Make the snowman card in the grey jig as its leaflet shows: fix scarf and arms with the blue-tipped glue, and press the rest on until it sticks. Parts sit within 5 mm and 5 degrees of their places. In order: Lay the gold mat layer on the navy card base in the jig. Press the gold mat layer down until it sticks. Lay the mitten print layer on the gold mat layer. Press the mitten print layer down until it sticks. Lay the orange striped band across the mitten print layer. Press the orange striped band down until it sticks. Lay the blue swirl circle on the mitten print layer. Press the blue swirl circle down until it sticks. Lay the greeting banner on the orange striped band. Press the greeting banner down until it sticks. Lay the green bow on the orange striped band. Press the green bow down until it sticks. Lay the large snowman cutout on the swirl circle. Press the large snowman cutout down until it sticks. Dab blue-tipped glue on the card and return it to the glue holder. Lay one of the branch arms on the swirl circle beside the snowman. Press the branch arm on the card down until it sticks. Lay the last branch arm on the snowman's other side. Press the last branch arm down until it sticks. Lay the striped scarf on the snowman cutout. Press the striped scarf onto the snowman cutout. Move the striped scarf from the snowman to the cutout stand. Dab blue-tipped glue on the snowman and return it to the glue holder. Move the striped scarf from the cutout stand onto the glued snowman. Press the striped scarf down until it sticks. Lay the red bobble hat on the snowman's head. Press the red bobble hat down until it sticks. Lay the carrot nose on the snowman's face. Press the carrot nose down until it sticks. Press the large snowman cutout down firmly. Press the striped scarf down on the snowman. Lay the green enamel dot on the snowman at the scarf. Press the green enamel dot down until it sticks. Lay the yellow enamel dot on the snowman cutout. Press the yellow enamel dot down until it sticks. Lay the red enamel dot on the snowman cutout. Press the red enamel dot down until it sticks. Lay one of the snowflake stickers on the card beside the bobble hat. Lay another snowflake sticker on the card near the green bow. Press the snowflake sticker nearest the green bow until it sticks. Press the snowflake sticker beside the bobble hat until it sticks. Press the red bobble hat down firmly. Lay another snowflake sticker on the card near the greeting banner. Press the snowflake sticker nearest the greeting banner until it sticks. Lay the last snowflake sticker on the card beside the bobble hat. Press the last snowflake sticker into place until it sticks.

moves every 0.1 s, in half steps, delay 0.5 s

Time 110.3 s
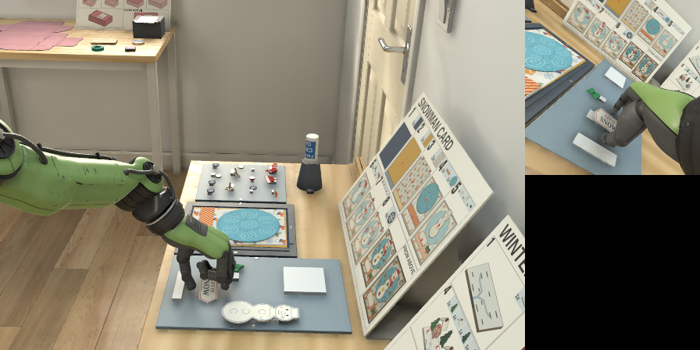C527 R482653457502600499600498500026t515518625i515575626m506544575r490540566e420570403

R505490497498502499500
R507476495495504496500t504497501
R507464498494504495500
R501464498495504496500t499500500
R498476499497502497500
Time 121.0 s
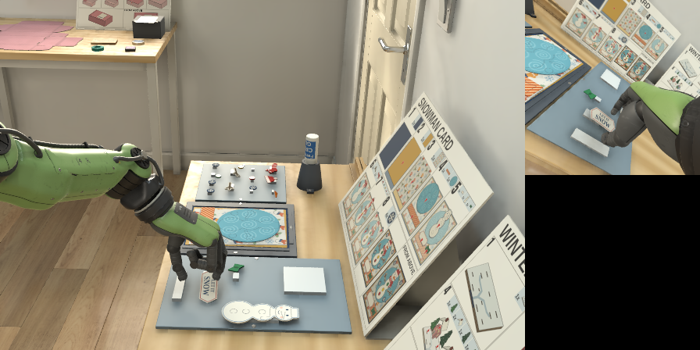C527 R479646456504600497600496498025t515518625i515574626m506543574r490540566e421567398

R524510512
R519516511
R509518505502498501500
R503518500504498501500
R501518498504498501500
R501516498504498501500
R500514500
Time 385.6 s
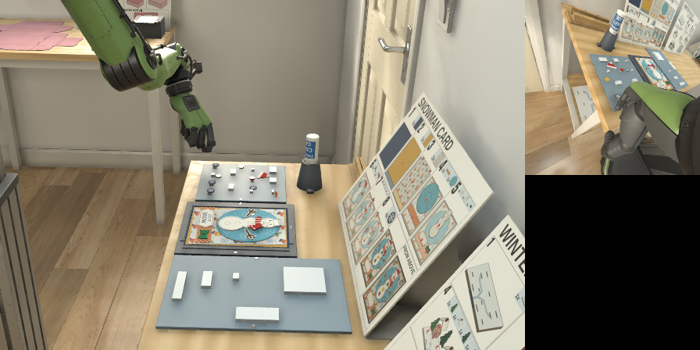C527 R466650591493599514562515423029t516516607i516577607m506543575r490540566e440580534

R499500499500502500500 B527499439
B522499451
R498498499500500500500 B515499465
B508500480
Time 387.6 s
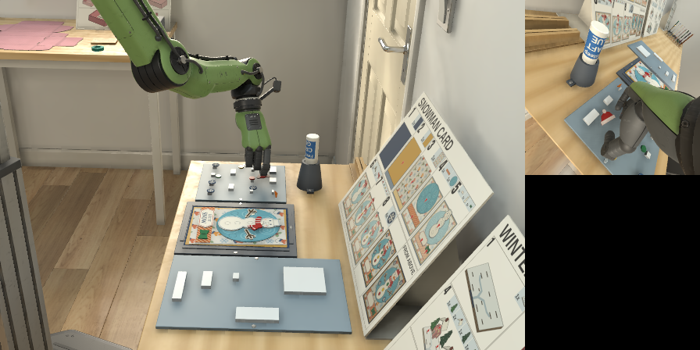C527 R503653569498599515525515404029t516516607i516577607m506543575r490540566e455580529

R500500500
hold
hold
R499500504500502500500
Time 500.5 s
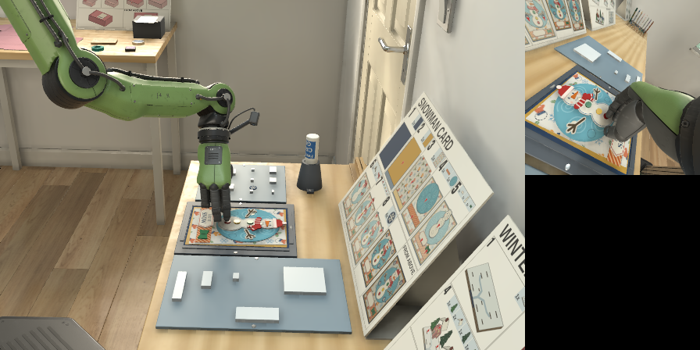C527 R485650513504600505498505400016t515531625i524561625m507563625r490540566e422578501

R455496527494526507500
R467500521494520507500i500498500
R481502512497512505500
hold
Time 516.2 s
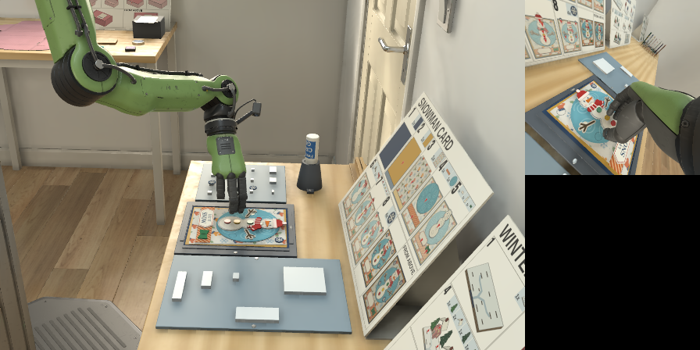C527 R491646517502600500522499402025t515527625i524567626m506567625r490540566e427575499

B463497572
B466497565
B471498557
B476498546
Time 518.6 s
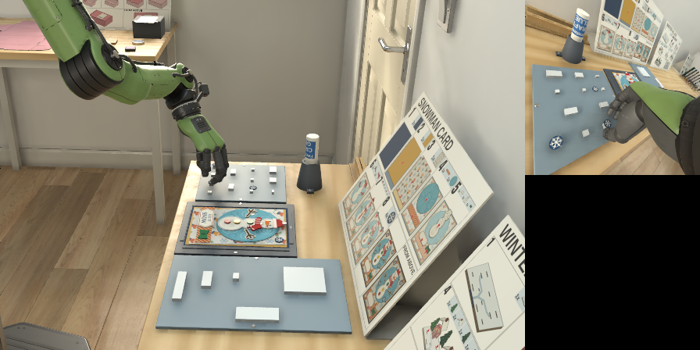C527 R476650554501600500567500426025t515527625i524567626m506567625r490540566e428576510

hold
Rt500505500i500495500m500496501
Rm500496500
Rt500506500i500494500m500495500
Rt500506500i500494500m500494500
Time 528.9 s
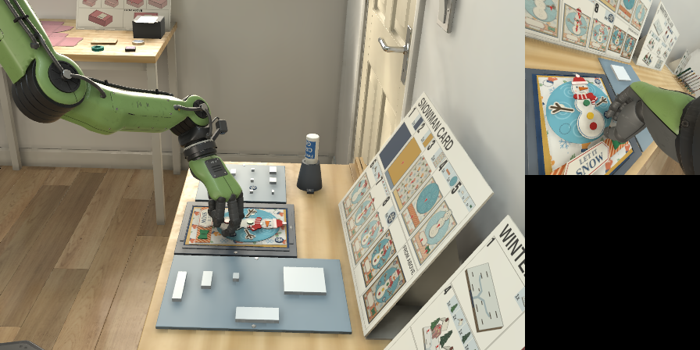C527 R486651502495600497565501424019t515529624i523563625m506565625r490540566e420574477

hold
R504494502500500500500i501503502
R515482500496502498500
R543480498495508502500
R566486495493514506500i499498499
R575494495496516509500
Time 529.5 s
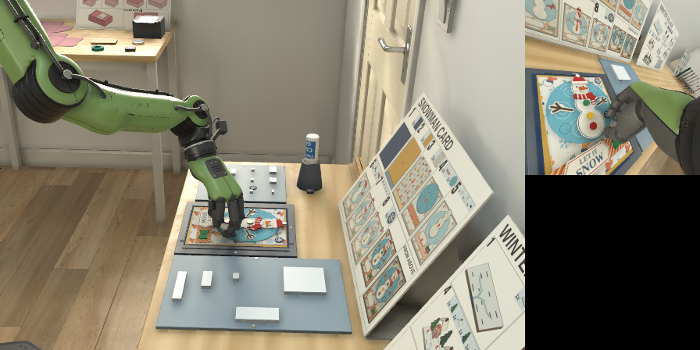C527 R486651501495600497565501424020t515529624i524563625m506565625r490540566e420574477

R573496494499516513500
R564500490502512514500
R554506488508506510500
R536514488510500507500
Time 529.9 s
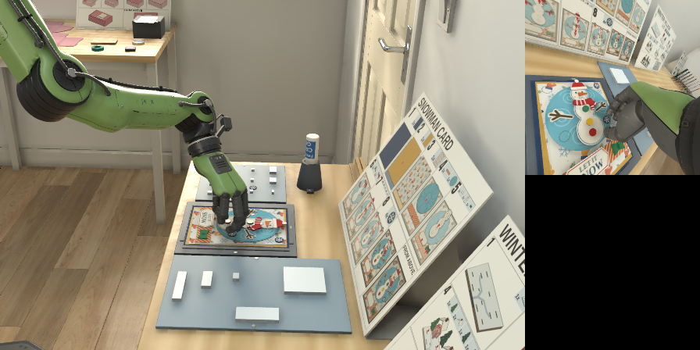C527 R490648501495600495563499422021t515529624i525567627m506565625r490540566e422573479

R518516490510496502500
R505516494507494499500
R502514496506494496500
R499512497
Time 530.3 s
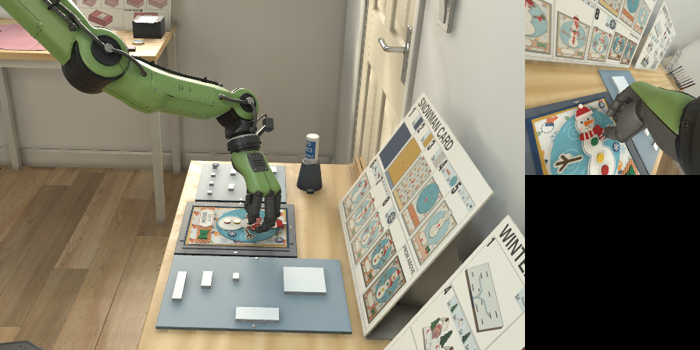C527 R504648500486599495554503416020t515529624i523564625m506565625r490540566e435566497

hold
R497510501i501503501
hold
Ri502505502
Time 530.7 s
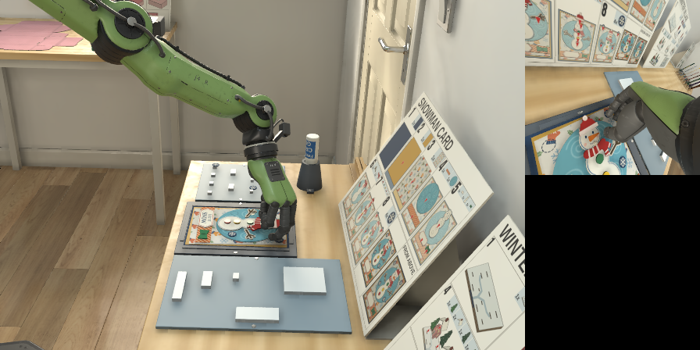C527 R509651499483599502556511418020t515529624i523564625m506565625r490540566e443558507

hold
Ri502506502
Ri502507502
hold
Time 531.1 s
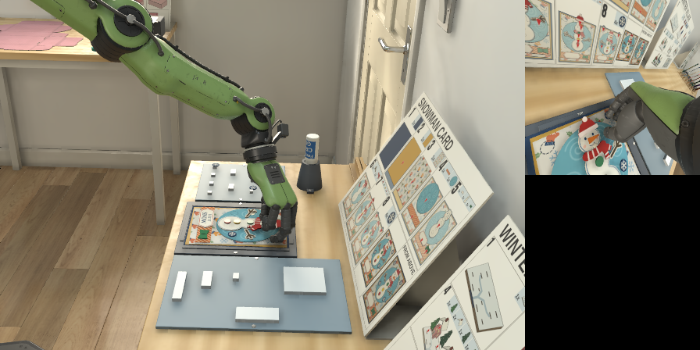C527 R510651498485599503557511419019t515529624i523561624m506565625r490540566e443558507

Ri502508502
Ri502509502
hold
Ri502510503
R498504504499500502500
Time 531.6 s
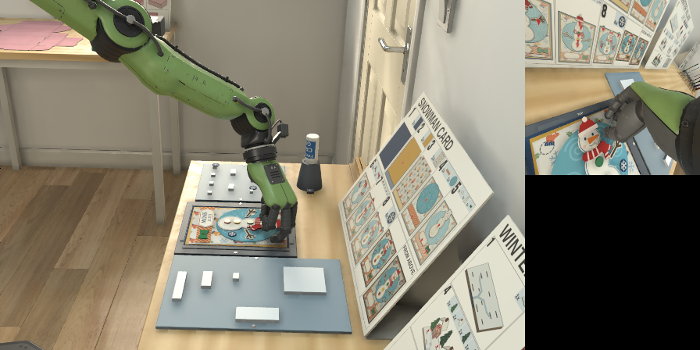C527 R510651498485599503557511419019t515529624i523561625m506565625r490540566e443558507

R500490509497504503500i502510503
R501482516494502504500i501510502
R497480530496492500500i500504500
R492484542496482498500i499495499
R484492543499476497500i499493498
R489500539502476496500
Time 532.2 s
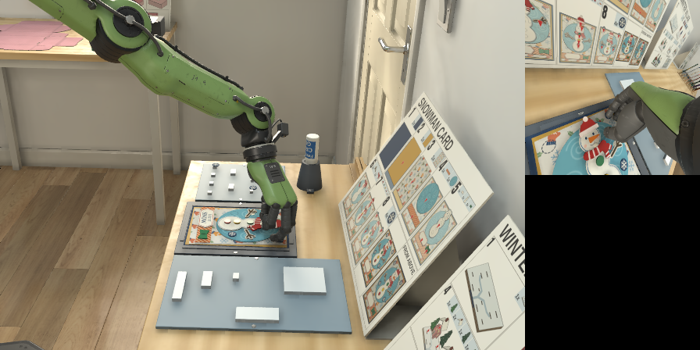C527 R510650499485599502557511418020t515529624i524564626m506565625r490540566e443558507

R494514532505480498500
R498520523507488499500i500499500
R499520513505494498500
R500514504
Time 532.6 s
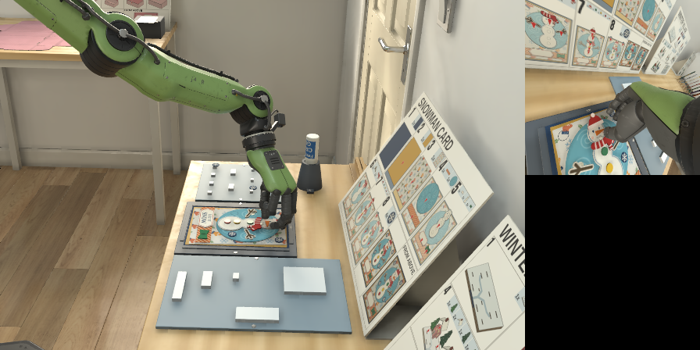C527 R509647505485599498563508422022t515529624i524569627m506565625r490540566e439563502

R497510501502498501500
hold
hold
hold
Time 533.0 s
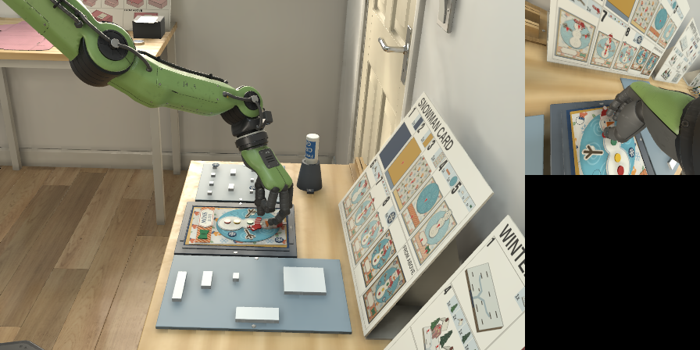C527 R508649511487599499572509431020t515529624i524564625m506565625r490540566e435566500

Ri500502501
R497510503
hold
Ri501503501
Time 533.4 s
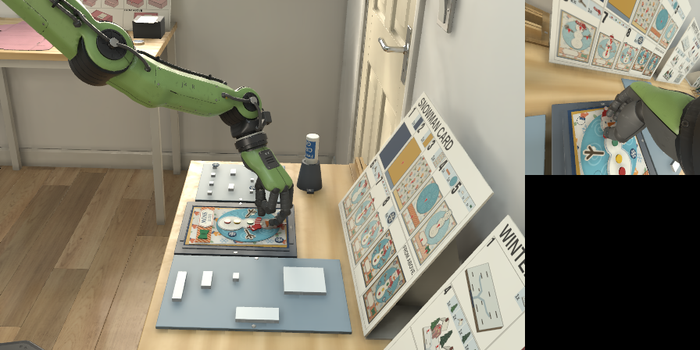C527 R508650511488599500572509432020t515529624i523563625m506565625r490540566e435566500

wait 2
R487492499495504502500t500498500i501505501m500501501
R474476495491508500500t500497500i501506501m500502501
R450474479490510493500i501504500m500502500
R427482468495512487500i500500499
R408494462499512482500i499498499
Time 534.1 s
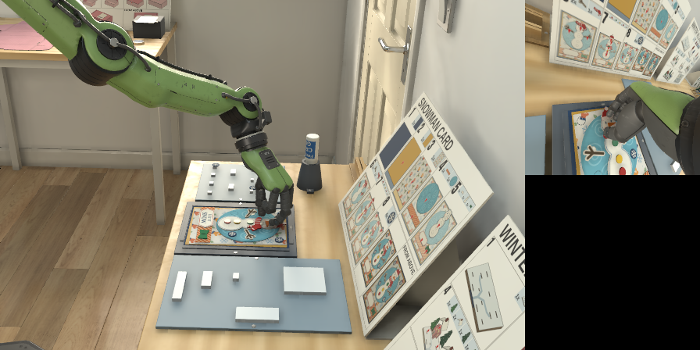C527 R508650511488599500572509432020t515529624i523563625m506565625r490540566e435566500

R408502462503510484500
R421508466506506487500i500499500
R439508474506506492500
R465506486504504495500
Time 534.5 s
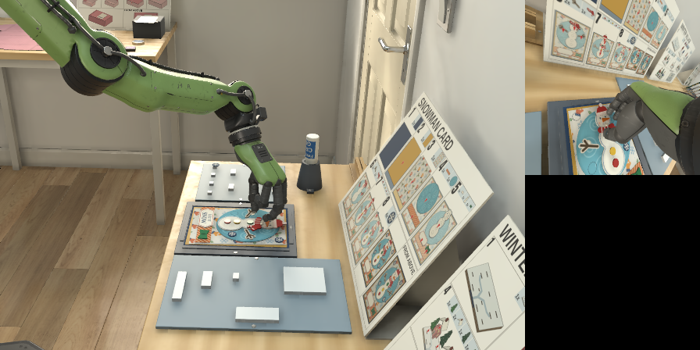C527 R504646510489599496570505428026t515527625i524569626m506566626r490540566e431570492

hold
hold
hold
hold
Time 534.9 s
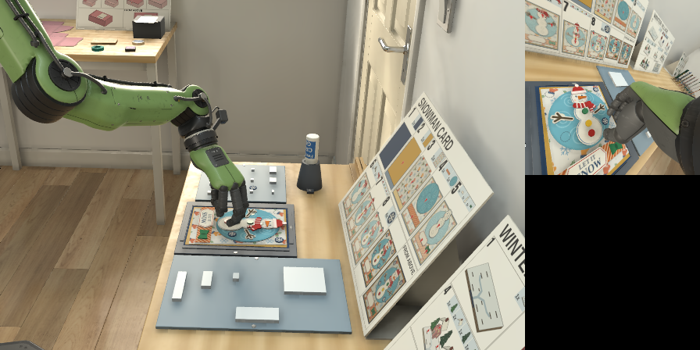C527 R486645502501600498565498424025t515527624i523567625m506567625r490540566e419573472

hold
hold
hold
B500500503
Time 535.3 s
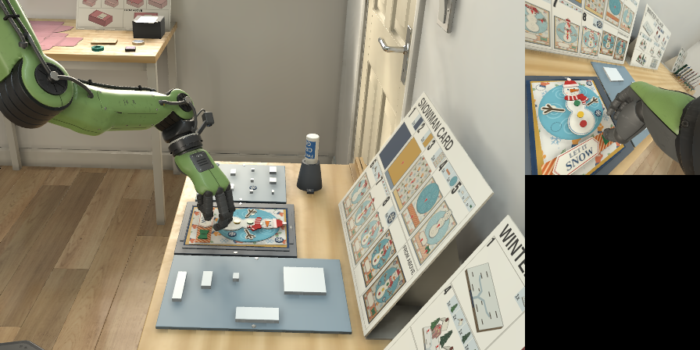C527 R482646500503600500563498423025t515527624i524567625m506567625r490540566e417573468

B502500513
R500500500 B504500529
B507500544
B509500555
R500500504 B510501564
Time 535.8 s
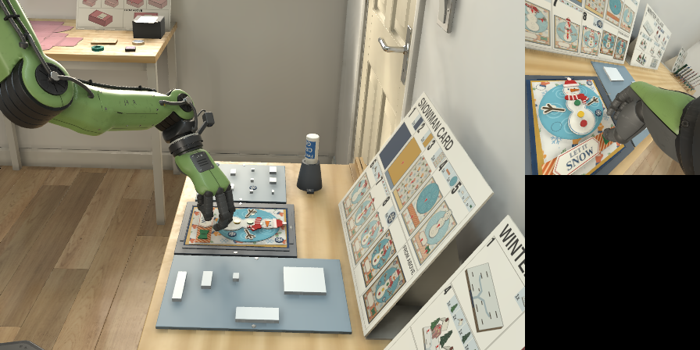C527 R482646500503600500563498423025t515527624i524567625m506567625r490540566e417573468

B510501570
B511501573
B511501571
B509501564
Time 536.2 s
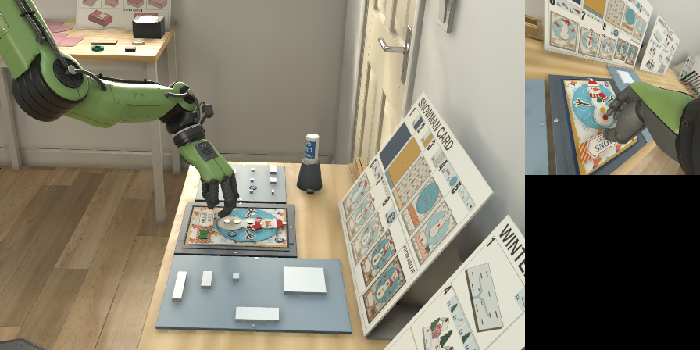C527 R483646516503600500571498429025t515527624i524567625m506567625r490540566e420573476

B507501555
B506500544
B504500530
R500500497 B501500514
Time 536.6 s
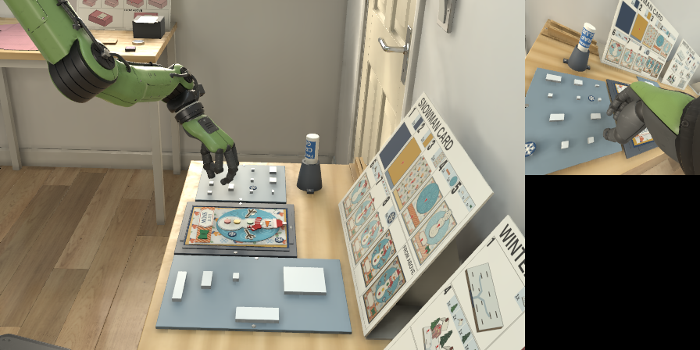C527 R480646551502600501584498445025t515527624i524567625m506567625r490540566e427573499

R502500496
hold
hold
R498500501
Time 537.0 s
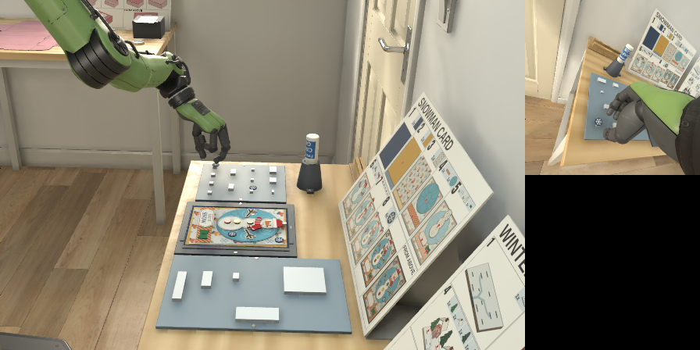C527 R474646575502600501591498458025t515527624i524567625m506567625r490540566e429573517

hold
hold
hold
hold
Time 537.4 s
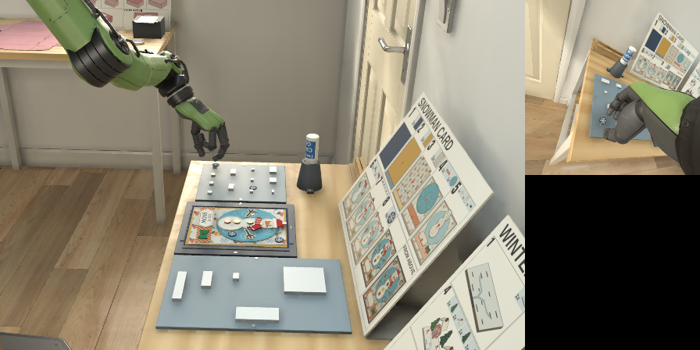C527 R474646576502600501591498459025t515527624i524567625m506567625r490540566e429573519

hold
hold
hold
R510508502500506500500
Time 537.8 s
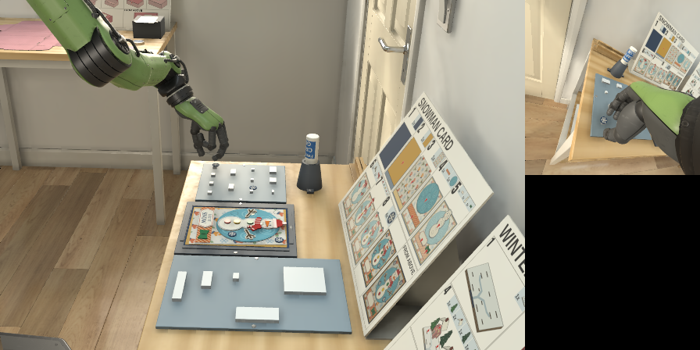C527 R473646577502600501591498459025t515527624i524567625m506567625r490540566e429573519

R520518502500514500500
R518524503498514501500
R511524504500508503500
R504520502500504503500
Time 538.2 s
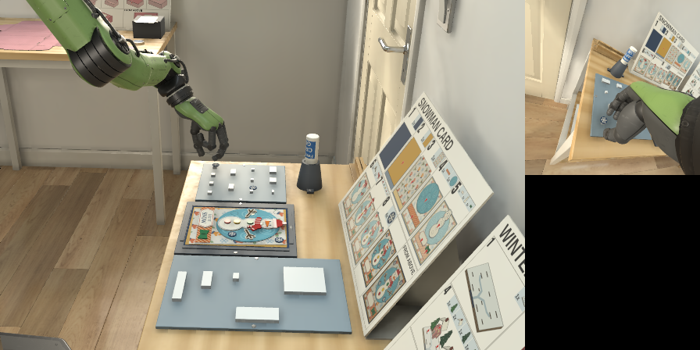C527 R473646577502600501591498459025t515527624i524567625m506567625r490540566e429573519

R502516499500502503500
hold
hold
R500500500
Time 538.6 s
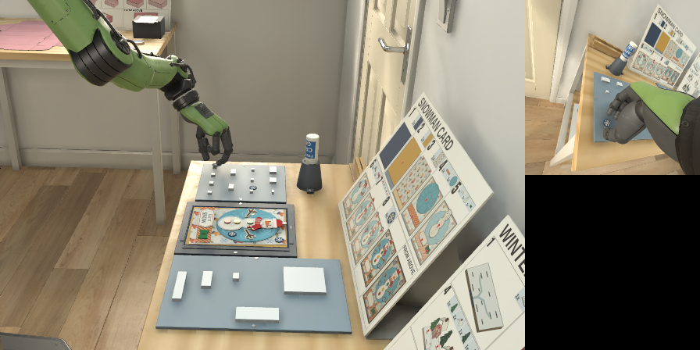C527 R476650577501600500588499452025t515527624i524567625m506567625r490540566e429574524

hold
Rt501500500
hold
hold
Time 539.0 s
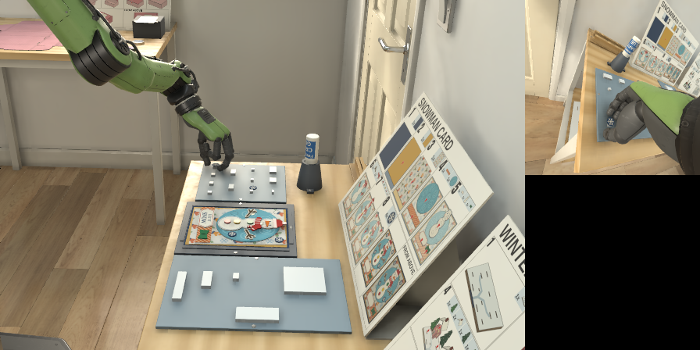C527 R477653577500600500587500451025t515527624i524567625m506567625r490540566e428574527

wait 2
Rt500505500i500495500m500495500
hold
Rt500505500i500495500m500495500
R502500499t500505500i500495500m500495500
Rt500505500i500495500m500495500
Rt500505500i500495500m500495500
Rt500501500i500494500m501500500
Rt501506498i499498499m500498499r500500499
Rt501510497i499498498m500496498r500500497
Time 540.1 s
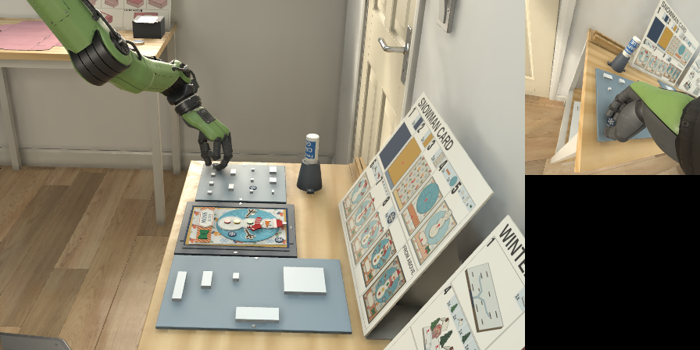C527 R476653577500600500587500452017t515530625i524562625m506562625r490540566e428574527

R502500499
R502496499i499496499m500495498r500500497
R502492499499500498500r500500497
R502484499500498497500
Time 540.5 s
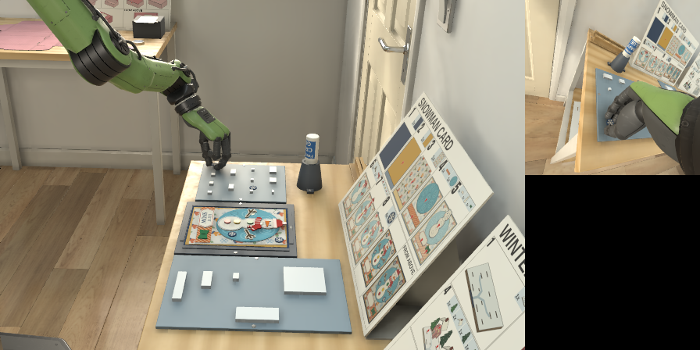C527 R477653577500600500587500451011t515532625i525558626m506559626r490540566e428574527

R499480498502498496500r500500497
R499476498502498496500
R497474500502498496500
R498478501500498497500r500501498
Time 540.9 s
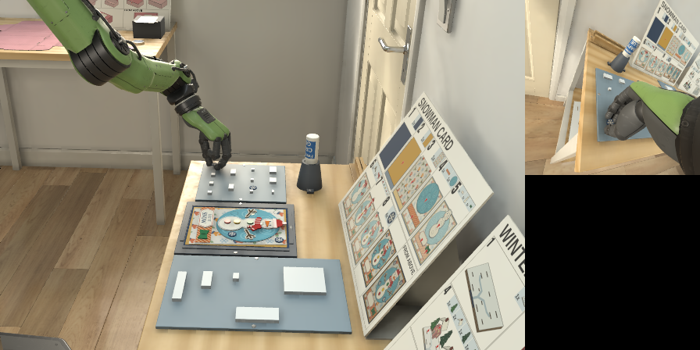C527 R477653577500600500587500451010t515534625i524558625m506559625r490540563e428574527

R500488500
hold
hold
hold
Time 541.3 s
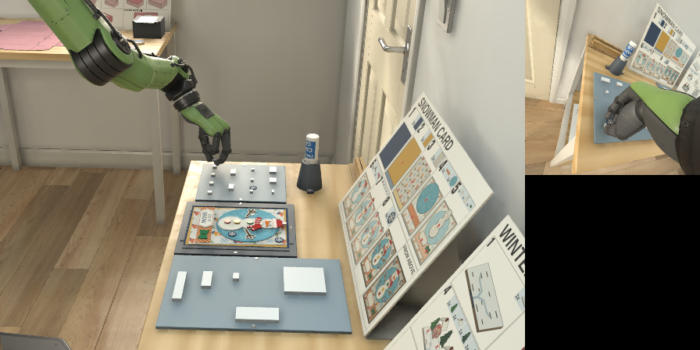C527 R477649577503600501588498452009t515534625i524558626m507558625r490541560e429573524

B498500495
B491500482
R500500497 B482501464
R499500493502500499500 B473501449
R499498490 B468502441
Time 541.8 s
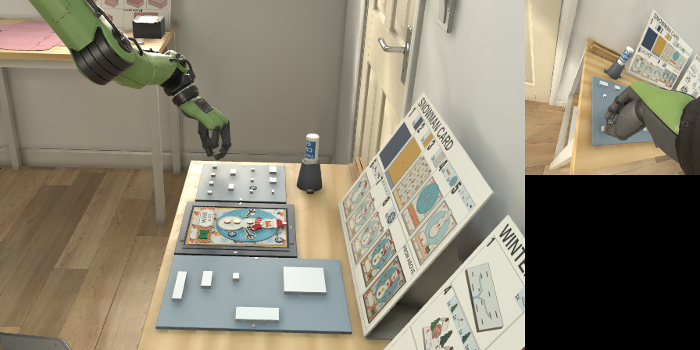C527 R477646577504600501588497453009t515534625i524558626m507558625r490542558e430573522

B467502439
B470501442
R499500504 B476501455
B484500470
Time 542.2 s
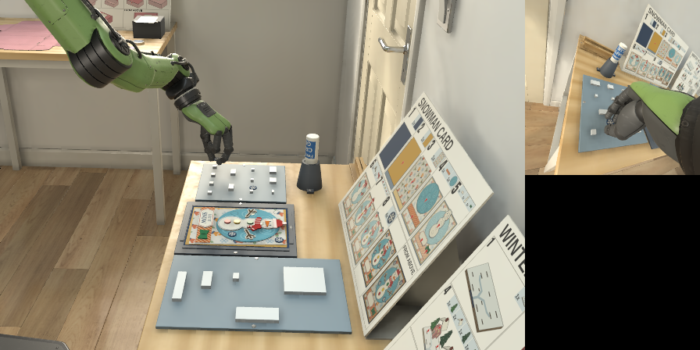C527 R479646567504600500586496449009t515534625i524558626m507558625r490542558e429573514

hold
R501500506
hold
hold
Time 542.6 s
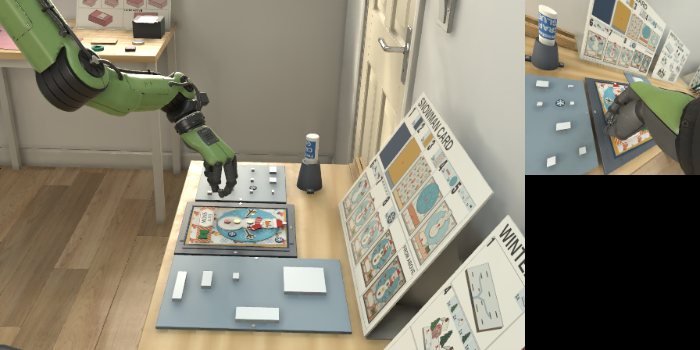C527 R483646527505600500575497435009t515534625i524558626m507558625r490542558e425572485

R498498499500500500500
hold
R500500500
hold
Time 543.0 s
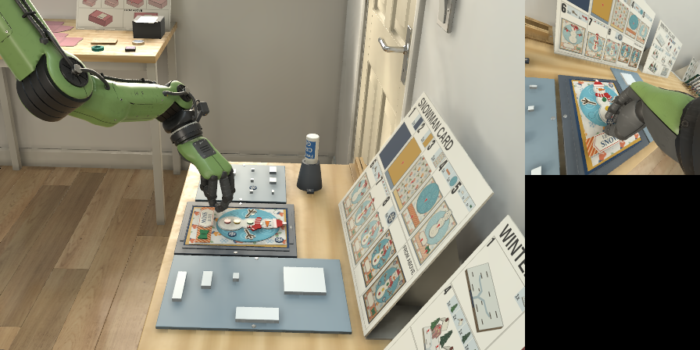C527 R482646516505600500572497431009t515534625i524558626m507558625r490542558e422573476

hold
hold
hold
hold
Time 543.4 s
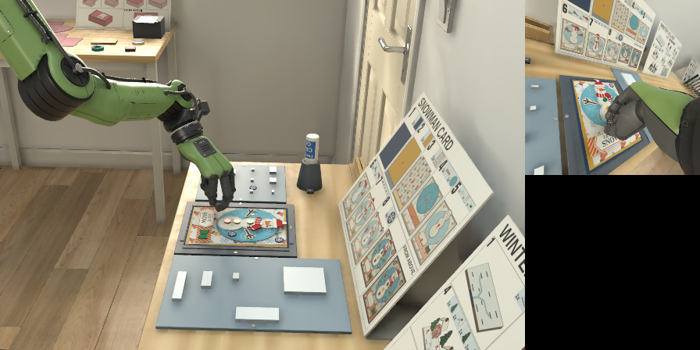C527 R482646516504600500572497431009t515534625i524558626m507558625r490542558e422573476

hold
hold
hold
R508500506498492503500
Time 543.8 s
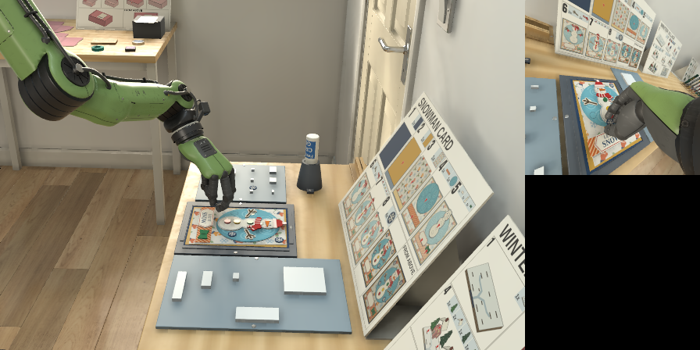C527 R482646516504600500572497431009t515534625i524558626m507558625r490542558e422573476

R519500511493484507500
R527500517490476510500
R532502520489472512500
R532504518490472510500
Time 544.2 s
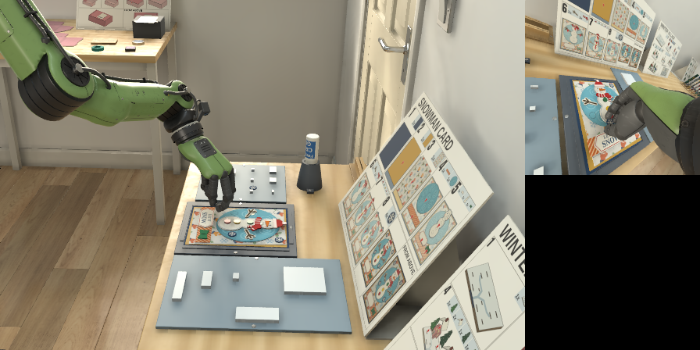C527 R482646516504600500572497431009t515534625i524558626m507558625r490542558e422573476

R525506513494476508500
R514508508499484502500
R505510503504492498500
R500512497508498496500
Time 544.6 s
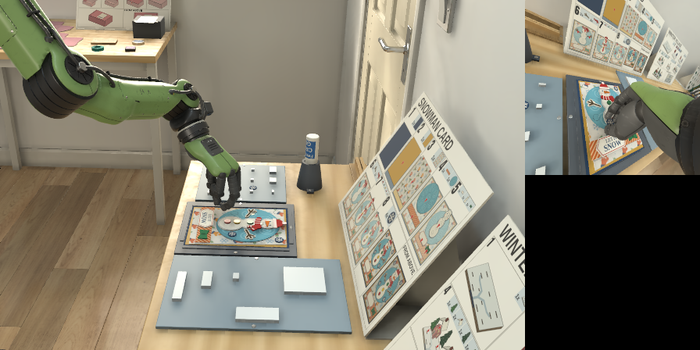C527 R485646518500600496579497438009t515534625i524558626m507558625r490542558e424572479

R500512497508500496500
R500510497508500496500
R498508499508500496500
R498506499
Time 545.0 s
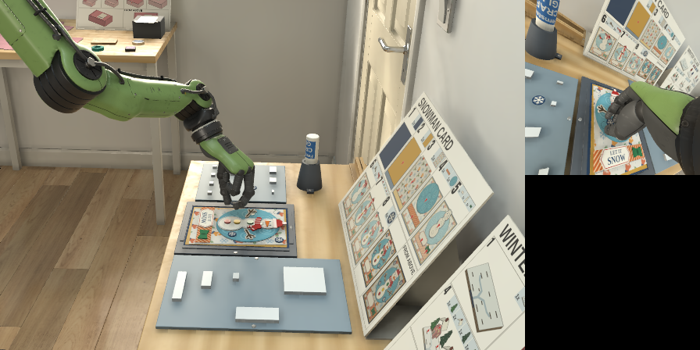C527 R491648521496600491588499452009t515534625i524558626m507558625r490542558e426572484

R498504499504500498500
hold
hold
hold
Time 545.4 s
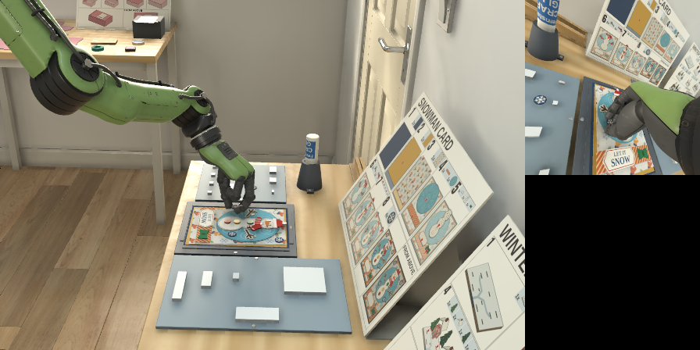C527 R491650521498600496588500453009t515534625i524558626m507558625r490542558e425572482

hold
Rt501506499i499497499m499497499r500501500
Rt500502500i500499500m500499500r500501500
Rt500499500i500501500m500501500r500499500
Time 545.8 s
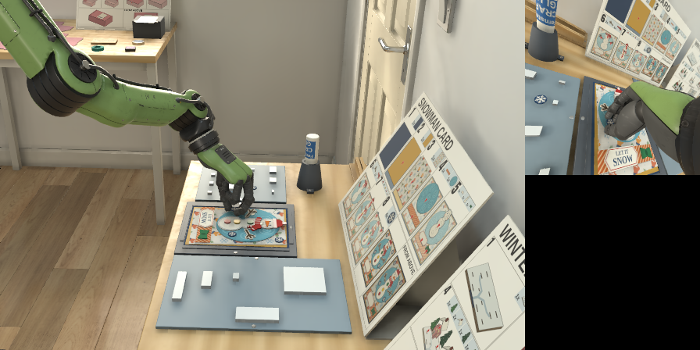C527 R491651521500600499588500453009t515534625i524558626m507558625r490542558e424572480

Rt500498500i500502500m501502500r500499500
Rt500497500i500504500m500503500
Rt500496500i500505500m500504500
Ri500505500m500504500r500499504
Rt500499500r500499506
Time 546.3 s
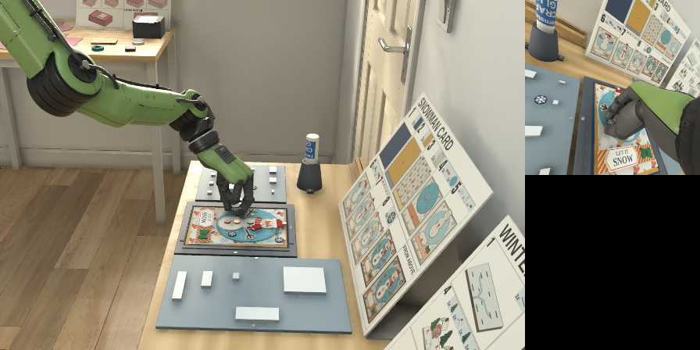C527 R491651521500600499588500453011t515533625i524558626m506559626r490542558e424572480

Ri500501500r500499506
Rr500500504
R500498500r500500503
R498492503
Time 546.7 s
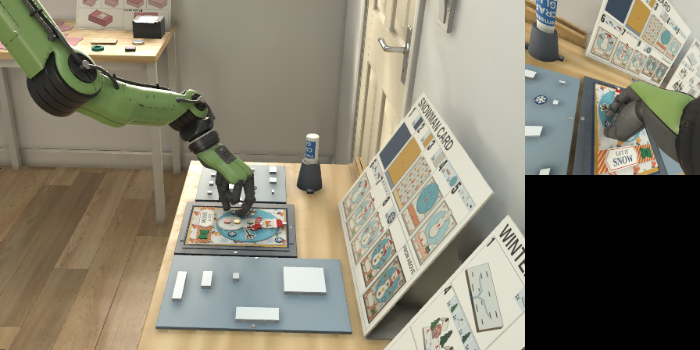C527 R491651521500600499588500453019t515529625i524563626m506563626r490541558e424572480

R495484507500502497500
R488478516504504498500
R484476523507504497500
R486484520507502497500
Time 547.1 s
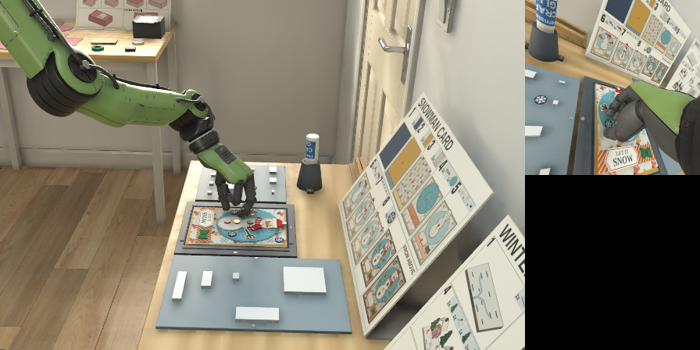C527 R491651521500600499588500453021t515529625i524565626m507565626r490540565e424572480

hold
R499500502
hold
hold
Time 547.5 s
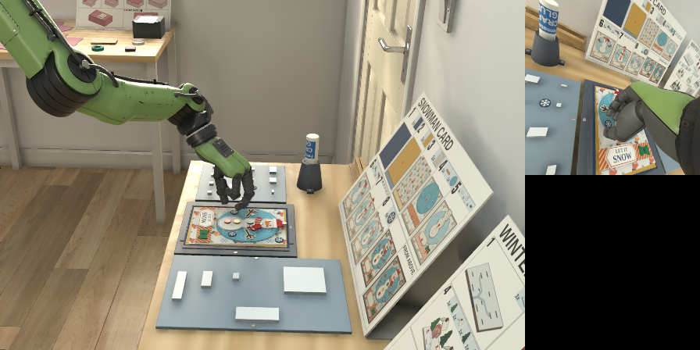C527 R489648523501600501588499452021t515529625i524565626m507565626r490540566e424572479

hold
R499500502
hold
R499500502
hold
